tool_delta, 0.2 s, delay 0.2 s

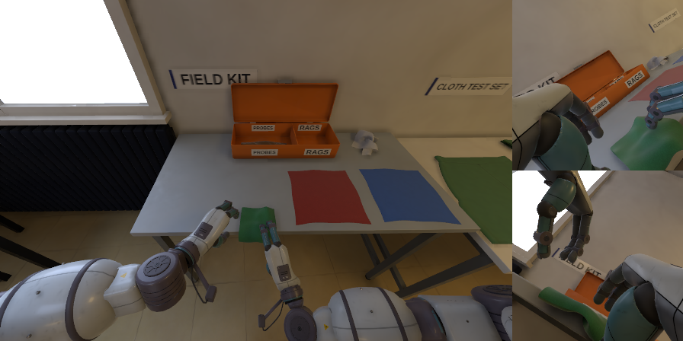R 36 626 291, -21 45 87, -12 -89 44, 62, tips 21 17 153, 30 99 155, 6 99 155. L -89 554 301, 21 84 50, -33 54 -77, 46, tips 22 -25 153, 30 -90 155, 6 -91 155. Base. Head 0 45. Camera 1448, 0 71 71, 100 0 0

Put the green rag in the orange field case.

R492496497499507497505t501498500i500502500m500502500 L543527522534497496504t500501500i500497500m500497500 B500500500
